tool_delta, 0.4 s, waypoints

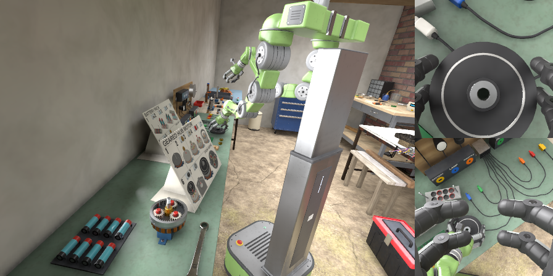R 163 165 1611, -45 78 43, 69 -1 73, 27, tips 18 -21 131, 18 21 130, -18 21 131, -18 -22 131. L 111 521 1569, -28 82 50, 88 0 48, 97, tips 19 57 147, 18 -56 146, -18 -65 145, -18 65 145. Base. Camera 564, 3 36 93, 100 -8 0

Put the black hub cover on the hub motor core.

R500500499500500500501t500500500i500500500m500500500r500500500 L523433434516500476501t500499500i500500500m500545500r500455500 B500500500
